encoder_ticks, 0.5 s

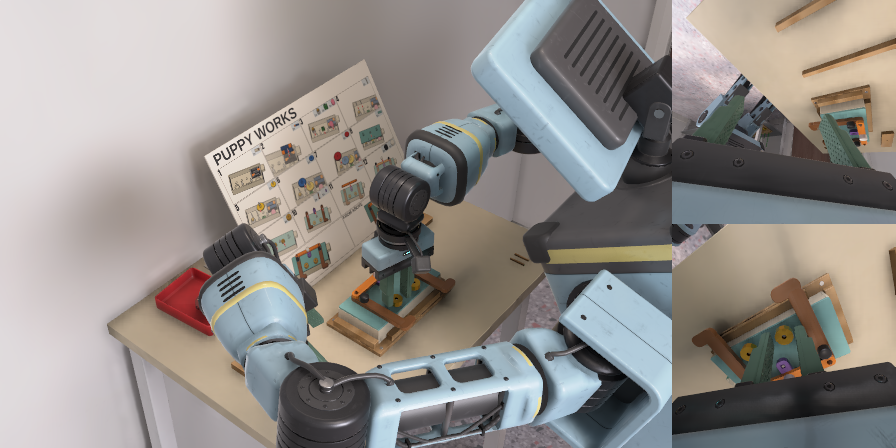R joints 120 -6 -90 82 90 -90 -77, 446 114 69, -1 -1 -100, 28 96 -1, 26. L joints 139 65 -109 100 -54 91 -99, 436 321 127, -34 -37 -87, 75 -66 -1, 90. Torso joints 352. Base. Camera -161 980 1068, 50 -59 -63, -77 -64 -1
3417,1985,1021,2976,3069,1023,1175,26,3625,2790,811,3187,1439,3084,925,90,352,0,0,2048

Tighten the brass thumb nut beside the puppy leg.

3420,1985,1014,2977,3073,1031,488,26,3627,2791,811,3188,1439,3086,926,90,351,0,0,2048
